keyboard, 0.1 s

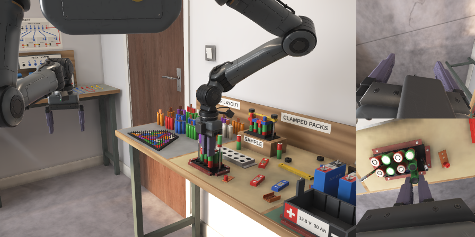R 101 442 1130, 0 100 0, 57 0 -82, 17. L -394 339 1114, 0 100 0, 98 0 18, 94. Base. Camera 523, -1 27 96, 100 2 0

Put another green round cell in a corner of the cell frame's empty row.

R> f3 x8
